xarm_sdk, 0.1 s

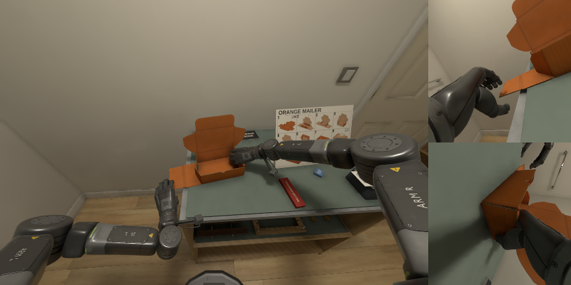R 629 -129 837, 73 10 -68, -28 95 -15, 4, tips 14 45 123, 21 65 123, 4 63 125, -12 62 121, -28 66 109. L 441 179 827, 71 12 -69, -63 -31 -71, 52, tips 15 -13 124, 21 -80 125, 4 -80 125, -12 -81 122, -27 -83 109. Base. Head 0 38. Camera 94 0 1397, 76 0 -64, 0 -100 0
right.set_servo_cartesian([628.8, -128.8, 837.3, -167.2, 46.1, -154.5])
right.set_gripper_position(32)
right.move_thumb(14.4, 45.4, 122.5)
right.move_index(20.7, 64.9, 123.5)
right.move_middle(4.0, 63.1, 124.5)
right.move_ring(-12.3, 61.7, 120.6)
right.move_little(-27.8, 66.0, 109.1)
left.set_servo_cartesian([441.1, 178.6, 827.3, -134.2, -8.2, -72.3])
left.set_gripper_position(459)
left.move_thumb(15.2, -13.1, 124.1)
left.move_index(21.0, -80.0, 125.5)
left.move_middle(3.8, -79.9, 125.3)
left.move_ring(-12.5, -81.2, 121.6)
left.move_little(-27.4, -82.9, 109.1)
base.move(0.0, 0.0, 0.0)
head.move(-0.1, 38.0)

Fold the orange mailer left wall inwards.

right.set_servo_cartesian([627.1, -128.0, 827.2, -164.8, 46.7, -152.2])
right.set_gripper_position(0)
right.move_thumb(19.8, 77.0, 103.3)
right.move_index(20.5, 54.4, 121.0)
right.move_middle(4.9, 53.6, 120.9)
right.move_ring(-11.7, 60.0, 120.2)
right.move_little(-27.7, 65.8, 109.1)
left.set_servo_cartesian([470.0, 185.6, 829.6, -134.2, -8.2, -72.3])
left.set_gripper_position(461)
left.move_thumb(15.3, -12.9, 124.1)
left.move_index(20.9, -79.6, 125.5)
left.move_ring(-12.5, -81.3, 121.7)
left.move_little(-27.5, -83.0, 109.1)
head.move(-0.2, 38.0)
